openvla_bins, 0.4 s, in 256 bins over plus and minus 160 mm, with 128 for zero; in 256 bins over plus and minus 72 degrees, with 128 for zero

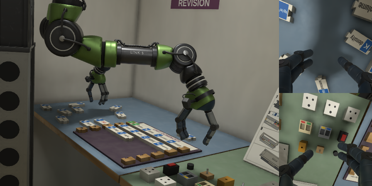R 166 130 1010, -8 98 20, -82 -18 54, 52, tips 0 -35 146, 12 34 147, -12 34 147. L -213 36 1683, -6 98 19, -80 -16 58, 52, tips 0 35 145, 12 -34 146, -12 -34 147. Base. Camera 449, 7 -98 -20

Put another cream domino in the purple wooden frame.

128 128 128 128 128 128 105 128 128 128 128 128 128 128 128 128 37 116 154 132 76 118 106 128 128 128 128 128 128 128 128 128 128 128 128
